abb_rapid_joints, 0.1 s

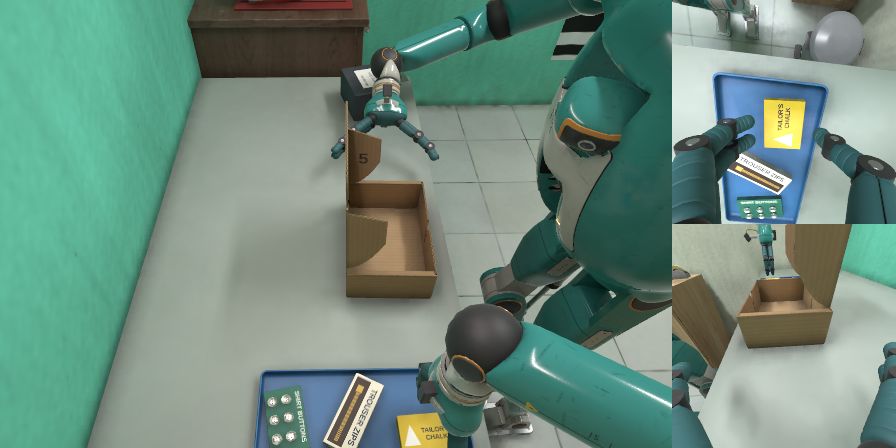R joints 22 52 -28 95 122 -59 6, 400 -146 857, 6 93 -36, 100 -6 1, 126, tips 0 -99 129, 12 102 129, -12 102 129. L joints 38 82 -42 113 80 -79 -47, 375 379 860, 2 -1 -100, -6 100 -1, 64, tips 0 41 146, 12 -40 147, -12 -40 147. Torso joints 486. Base. Camera 514 585 1500, -1 -65 -76, -100 2 0
T_ROB_R: MoveAbsJ [22.4,52.4,-28.4,95.3,121.6,-58.6,6.0], vmax, fine, tool0;
T_ROB_R: g_MoveTo 126.1;
T_ROB_R: Set_thumb [0.0,-99.4,128.5];
T_ROB_R: Set_index [11.5,101.7,129.4];
T_ROB_R: Set_middle [-11.5,101.6,129.2];
T_ROB_L: MoveAbsJ [38.2,82.0,-42.2,113.0,80.3,-79.0,-47.1], vmax, fine, tool0;
T_ROB_L: g_MoveTo 63.6;
T_ROB_L: Set_thumb [0.0,40.8,145.5];
T_ROB_L: Set_index [11.5,-40.0,147.0];
T_ROB_L: Set_middle [-11.5,-39.7,146.6];
Set_torso [486.1];
Set_base [0.0,0.0,0.0];

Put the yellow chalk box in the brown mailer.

T_ROB_R: Set_thumb [0.0,-102.4,125.5];
T_ROB_R: Set_middle [-11.5,102.6,128.3];
T_ROB_L: g_MoveTo 66.1;
T_ROB_L: Set_thumb [0.0,42.8,145.5];
T_ROB_L: Set_index [11.5,-42.0,147.0];
T_ROB_L: Set_middle [-11.5,-41.7,146.6];
